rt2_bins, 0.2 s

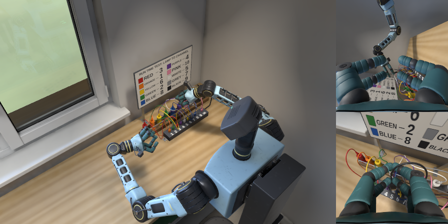R 617 -194 213, 70 29 -66, 37 -93 -2, 0, tips 19 -4 131, 19 7 132, -19 7 131, -19 -9 131. L 454 94 250, -32 -95 2, -17 4 -98, 20, tips 19 18 109, 19 -18 109, -19 -18 110, -19 18 109. Base. Camera -265 617 1294, 55 -45 -70, -65 -76 -2

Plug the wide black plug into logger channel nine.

0 129 88 129 129 118 100 255 128 128 128 128 128 128 128 128 128 128 128 128 115 166 129 129 127 131 209 128 128 128 128 128 128 128 128 128 128 128 128 128 128 128
